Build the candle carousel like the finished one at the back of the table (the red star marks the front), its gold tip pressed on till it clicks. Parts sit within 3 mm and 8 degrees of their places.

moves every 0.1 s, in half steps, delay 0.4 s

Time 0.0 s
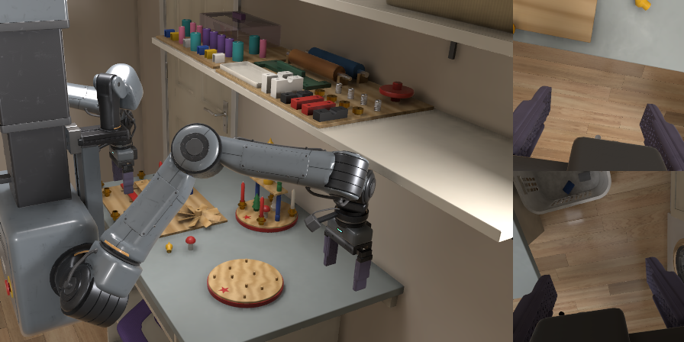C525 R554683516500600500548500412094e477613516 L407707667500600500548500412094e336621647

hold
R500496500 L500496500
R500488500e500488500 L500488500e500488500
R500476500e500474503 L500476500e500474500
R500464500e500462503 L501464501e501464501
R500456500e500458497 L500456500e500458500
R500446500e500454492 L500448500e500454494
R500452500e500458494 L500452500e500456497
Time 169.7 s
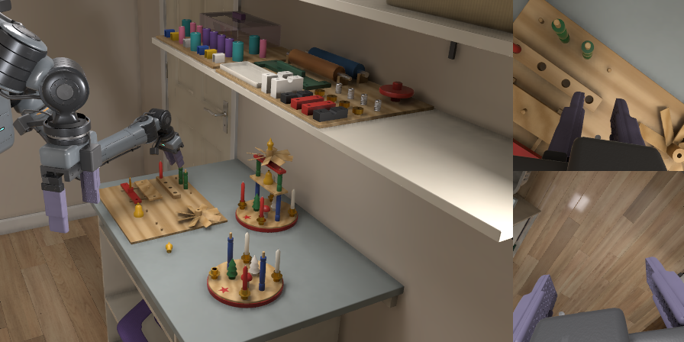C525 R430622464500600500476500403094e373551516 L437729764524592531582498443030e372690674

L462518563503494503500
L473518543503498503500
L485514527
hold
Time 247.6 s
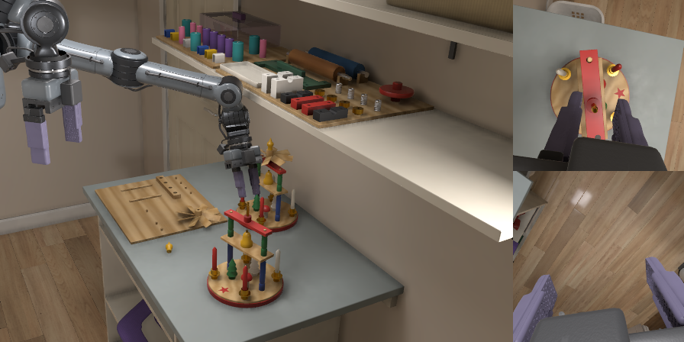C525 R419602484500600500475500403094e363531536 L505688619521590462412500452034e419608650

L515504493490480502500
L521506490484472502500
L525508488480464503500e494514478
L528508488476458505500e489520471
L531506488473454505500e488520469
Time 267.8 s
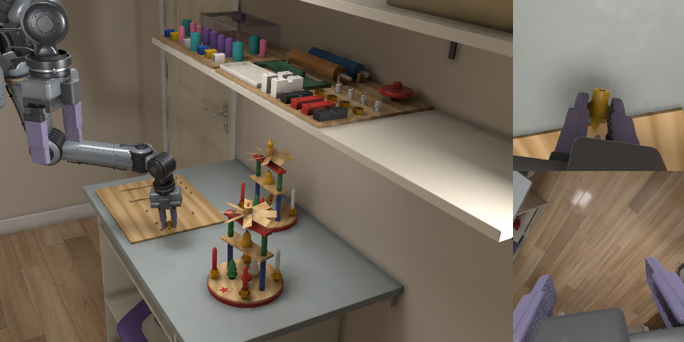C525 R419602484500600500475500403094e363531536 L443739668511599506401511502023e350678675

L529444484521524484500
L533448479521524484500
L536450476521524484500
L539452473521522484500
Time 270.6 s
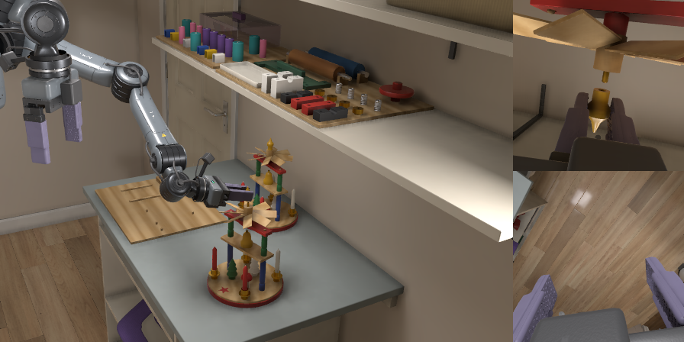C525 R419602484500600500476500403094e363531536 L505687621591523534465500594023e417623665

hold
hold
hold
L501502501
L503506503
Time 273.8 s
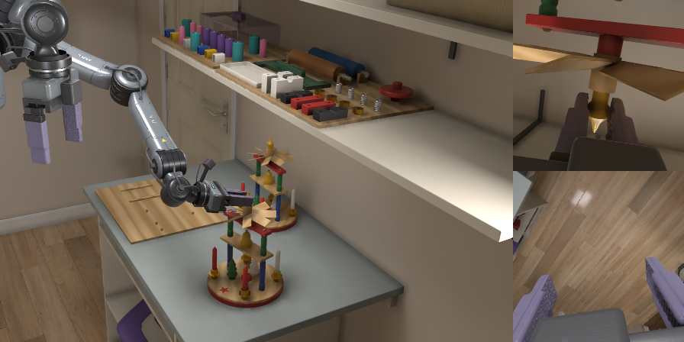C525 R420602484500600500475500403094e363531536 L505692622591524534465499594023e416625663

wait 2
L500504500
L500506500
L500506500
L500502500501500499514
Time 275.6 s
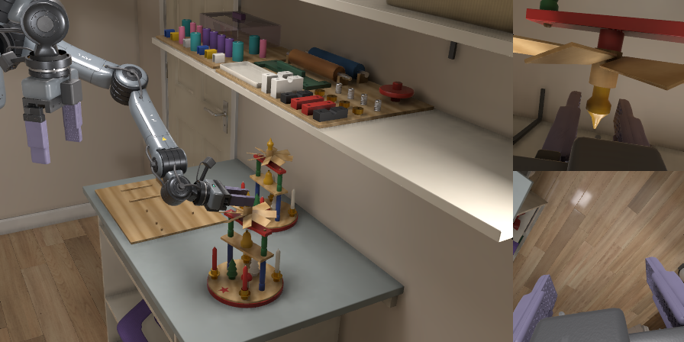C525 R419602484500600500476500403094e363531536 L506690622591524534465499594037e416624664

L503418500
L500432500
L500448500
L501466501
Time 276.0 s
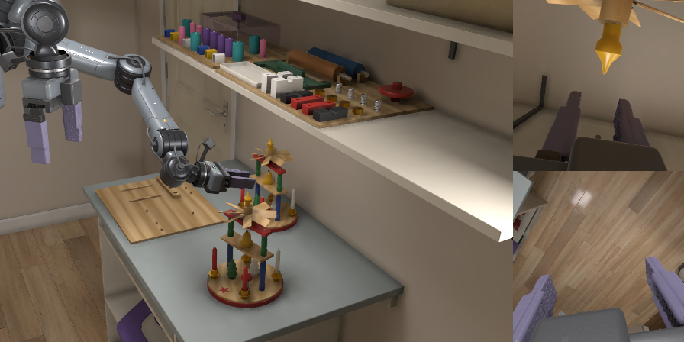C525 R419602484500600500476500403094e363531536 L506675622591524533466499594037e418618671

L500484500
hold
L500500500
hold
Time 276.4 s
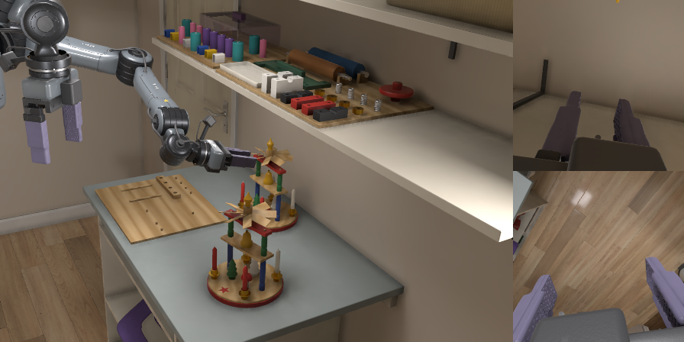C525 R420602484500600500475500403094e363531536 L506662622591524534465499594037e418614676

hold
hold
hold
hold
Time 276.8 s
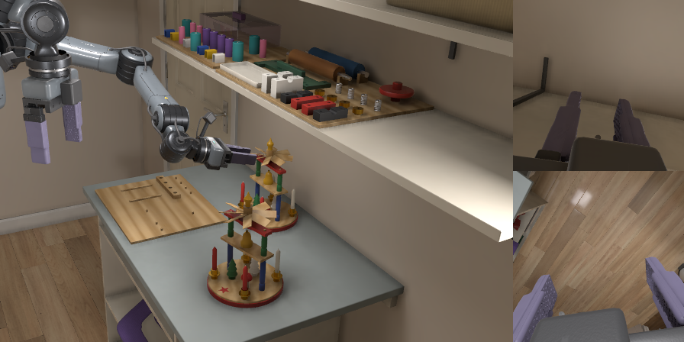C525 R420602484500600500475500403094e363531536 L506659622591524534465499594037e418614677

hold
hold
hold
hold
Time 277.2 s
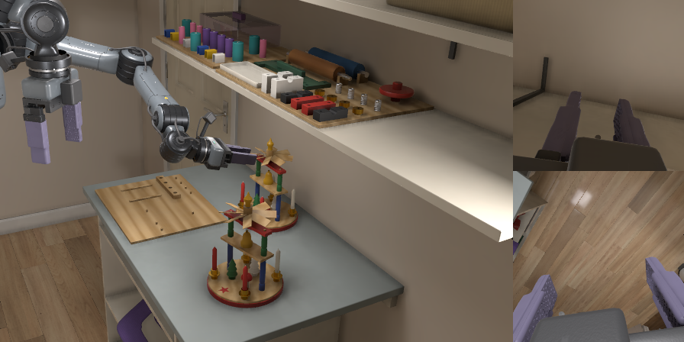C525 R420602484500600500476500403094e363531536 L506659622591524534465499594037e418614677

done
